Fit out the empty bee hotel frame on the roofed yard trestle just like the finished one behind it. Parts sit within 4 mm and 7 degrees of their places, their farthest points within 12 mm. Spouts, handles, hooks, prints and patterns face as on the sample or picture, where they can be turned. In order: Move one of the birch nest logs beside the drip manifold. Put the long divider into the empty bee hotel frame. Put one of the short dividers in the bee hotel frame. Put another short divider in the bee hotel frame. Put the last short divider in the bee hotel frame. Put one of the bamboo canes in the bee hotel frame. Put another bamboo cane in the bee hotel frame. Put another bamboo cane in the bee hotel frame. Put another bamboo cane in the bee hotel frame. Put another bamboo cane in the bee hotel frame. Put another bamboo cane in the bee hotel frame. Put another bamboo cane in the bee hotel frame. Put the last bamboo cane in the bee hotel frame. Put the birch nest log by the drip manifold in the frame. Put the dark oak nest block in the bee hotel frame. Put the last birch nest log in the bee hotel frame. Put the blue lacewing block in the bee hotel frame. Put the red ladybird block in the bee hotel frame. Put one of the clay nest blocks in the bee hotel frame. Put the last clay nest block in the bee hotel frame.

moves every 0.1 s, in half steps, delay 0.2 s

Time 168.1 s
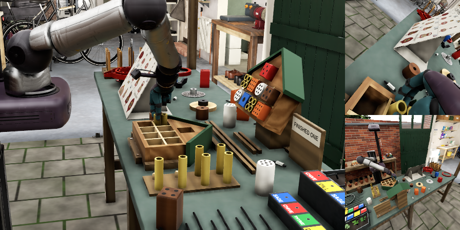C518 R489617609500600501477499597016t515531624i524562625m506563625r490543556l478541551e484519508

R499476498t500497500i500504500m500503500
R499470498t500496500i500506500m500505500
R502464493t500484500i500515500m500516500r500499502l500499504
R512458468500502500500t500487500m500513500r500498506l500499503
R524454436500504500500i500508500r500499504l501498506
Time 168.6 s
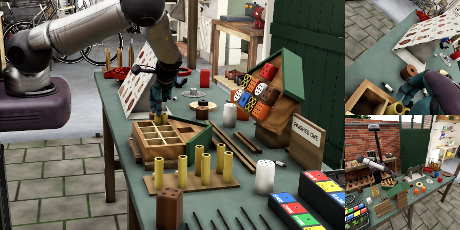C518 R489612609500600501477499597025t515527625i524567625m506567625r490543556l478541551e483517508

R543462398500506500500l501500503
R554474371500506500500r500500502l500500503
R563482355498508501500l500500502e440526390
R566486350498508501500r500500502e438530397
R567488347498508501500r500500502
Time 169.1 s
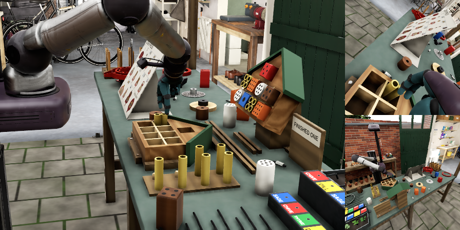C518 R497605590501600501480499598048t515515625i524578625m506579625r490541562l478540557e475515493

R566488350498508501500r500500502l501500501
R566488350498508501500r500500502
R563488355498508501500
R557494367498508501500r500499501
R547502388498506501500r500499501e475526471
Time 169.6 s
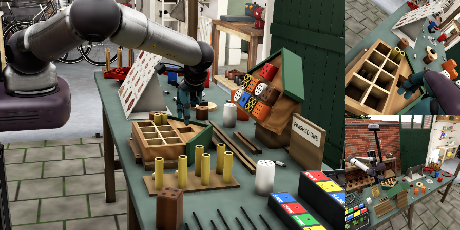C518 R512602557500600501487499599049t515515625i524578625m506579625r490541565l479540559e461521473

R532512423
R519518453498502501500
R508516480
hold
hold
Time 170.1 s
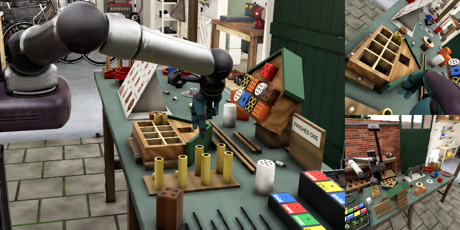C518 R521604537500600500490500600049t515515625i524578625m506579625r490540566l479540559e455526467

hold
hold
hold
R497498503
hold
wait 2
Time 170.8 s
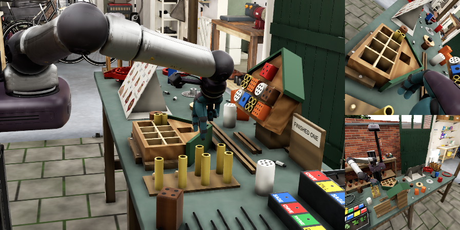C518 R521604537500600500490500600049t515515625i524578625m506579625r490540566l479540559e456526467

R496510501t500505500i500495500m500495500
R496522501
R497542503t500505500i500495500m500495500
R499556503t500505500i500495500m500495500
R499554503502502499500t500504500i500495500m500495500
R496542501t500504500i500495500m500495500
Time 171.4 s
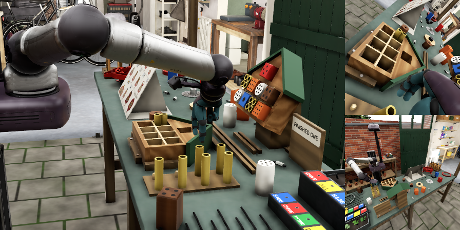C518 R521608537500600500490500600039t515519625i524573625m506574625r490540566l479540559e456528467

R496522501t500505500i500495500m500495500
R496510501499500498500t500505500i500495500m500495500
R498502501t500505500i500495500m500495500
Rt500505500i500495500m500495500
Rt500505500i500495500m500495500
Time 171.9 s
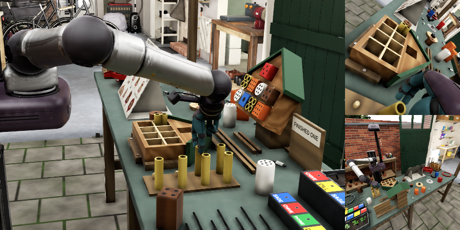C518 R521616537500600500491500600025t515526625i524565625m506566625r490540566l479540559e458533466

Rt500500499i500494500m500495500
Rt500505499i499498499m500498499
R498496501t501510497i499497498m500497498r500500498l500500499
R498486501t501516496i499497498m500497497r500500497l500500497
R498470501t501513497m500496498
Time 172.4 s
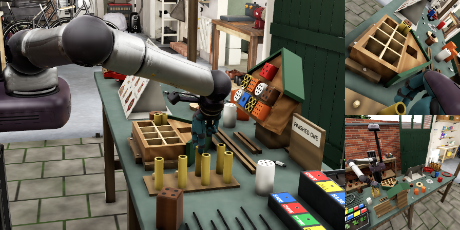C518 R521616537500600500491500600018t515527625i524560626m506561626r490540566l479540559e458532466

R498444501500498500500t501512497i499494499m500494498r500500497
R497418503t501511497r500500497l501501498
R493398515500496500500i499493498l501501498e486450507
R483394536r500500497l500501498e488446513
R469416575500494500500e502450523
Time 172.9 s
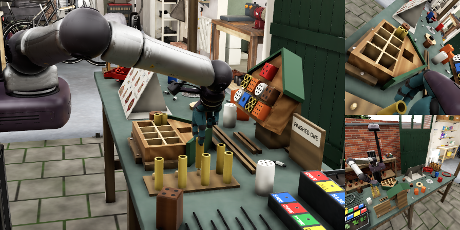C518 R521608537500600500490500600016t515531624i524561626m506562626r490540562l479540556e456528467

R457446613500494500500r500501497l500500498e521456535
R445470640500492500500e536464547
R442480650500492500500l500501498e545466556
R441484650500492500500r499501499e548468564
R440484648500492500500
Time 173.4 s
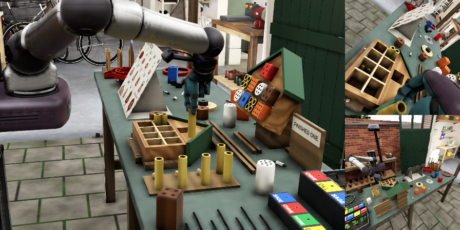C518 R515592555500600500486500599016t515530624i524561625m506562625r490541558l479541553e458517472

R440486648500492500500
R442488643502492499500r500501499l500500499
R448494629502494499500
R456502609502494499500
R469510575
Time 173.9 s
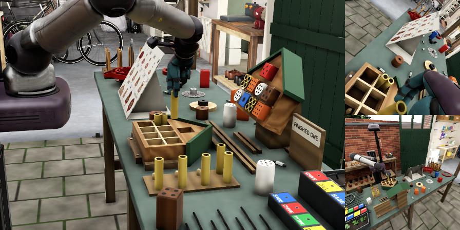C518 R502589588500600499480501598016t515530624i524561625m506562625r490542557l478542551e469509489

R481516543
R491512518
hold
hold
R497500499500498500500
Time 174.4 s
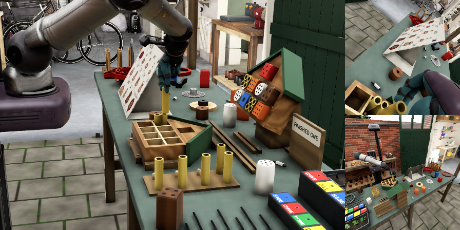C518 R496591604500600500477500597016t515530624i524561625m506562625r490542556l478542551e475508501

hold
hold
R499508496504500501500
R500520494506500500500
R499532496
